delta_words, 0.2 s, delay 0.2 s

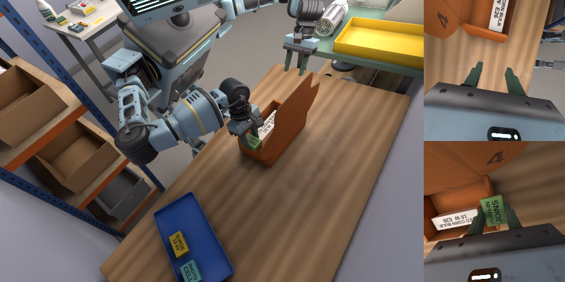R 3 660 487, 15 98 -14, -68 0 -74, 41. L 199 609 761, -23 93 -27, -75 1 66, 50. Base. Camera 776, -16 78 60, 98 20 0

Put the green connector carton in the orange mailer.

R right 63 down 1 away 20 tipaway 0 close 2 B500500500
